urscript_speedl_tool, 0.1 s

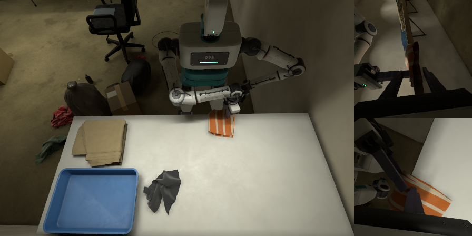R 270 1033 569, 4 100 -4, 23 -4 -97, 0. L 280 1053 607, -60 6 -80, 3 100 5, 68. Base. Camera 1869, -5 88 48, 100 5 0

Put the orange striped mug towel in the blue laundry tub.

speedl(in_tool([0.000, 0.000, 0.000, 0.00, 0.00, 0.00]), a=5) # right
rq_move(255) # right
speedl(in_tool([0.013, -0.031, -0.024, 0.00, 0.00, 0.00]), a=5) # left
rq_move(119) # left
set_base([0.000, 0.000, 0.00])
